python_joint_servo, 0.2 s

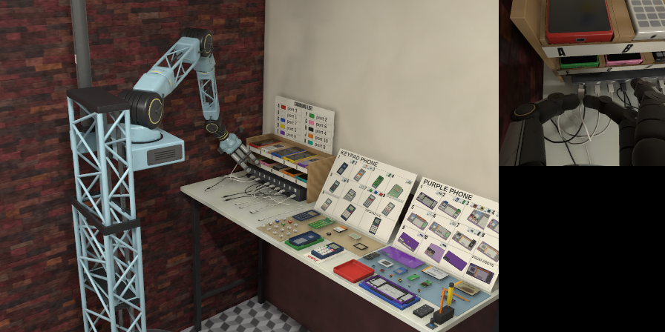R joints -33 64 3 94 74 -27 50, 784 379 106, 60 -6 -80, -9 -100 1, 4, tips 0 -16 158, 30 95 176, 0 11 161, -30 95 176. Torso joints 764. Camera -783 -1841 1063, 55 76 -34, 81 -58 1
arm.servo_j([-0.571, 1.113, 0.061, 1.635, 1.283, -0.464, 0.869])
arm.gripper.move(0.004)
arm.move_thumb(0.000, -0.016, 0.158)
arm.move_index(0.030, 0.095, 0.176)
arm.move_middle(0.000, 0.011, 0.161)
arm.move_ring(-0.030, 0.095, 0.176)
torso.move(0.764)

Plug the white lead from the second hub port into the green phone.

arm.servo_j([-0.568, 1.125, 0.058, 1.609, 1.289, -0.455, 0.849])
arm.gripper.move(0.000)
arm.move_thumb(0.000, -0.007, 0.152)
arm.move_index(0.030, 0.094, 0.177)
arm.move_middle(0.000, -0.003, 0.152)
